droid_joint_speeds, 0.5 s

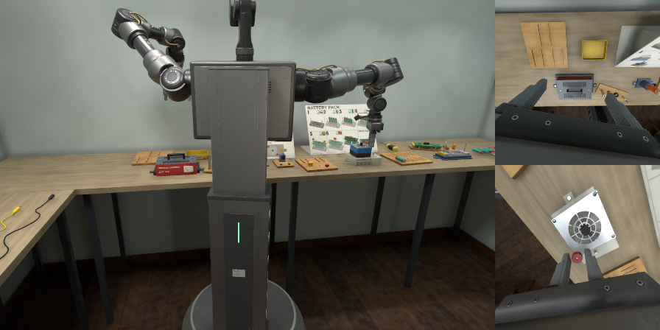R joints 106 60 -133 70 -65 17 -166, 497 -619 914, -1 0 -100, 100 -7 -1, 27. L joints -35 135 41 114 -71 31 149, 455 378 1138, 0 0 -100, 0 -100 0, 110. Torso joints 758. Base. Camera -1122 -106 1356, 94 8 -34, 8 -100 0

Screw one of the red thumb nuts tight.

[-0.02, 0.00, 0.04, -0.01, -0.02, -0.01, 0.18, 1.00, 0.00, 0.00, 0.00, 0.00, 0.00, 0.00, 0.00, 0.00, 0.000, 0.000, 0.000, 0.000]
